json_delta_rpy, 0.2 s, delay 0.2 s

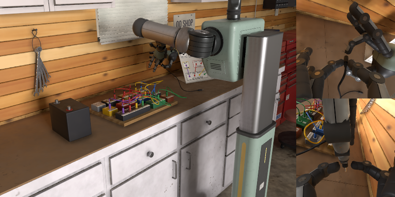R 693 -167 193, 17 89 -43, 85 9 52, 20, tips 0 -20 128, 23 100 131, 0 18 130, -23 98 133. L 677 -156 216, 50 -47 -73, -17 -88 45, 5, tips 0 13 144, 23 -78 145, 0 -10 146, -23 -77 145. Base. Camera -688 1305 658, 67 -66 -33, -71 -71 -2

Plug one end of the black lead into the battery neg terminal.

{"right": {"position": {"x": -2.4, "y": -10.7, "z": 6.0}}, "left": {"position": {"x": -1.7, "y": -1.3, "z": -1.5}, "grip": 0.00}}
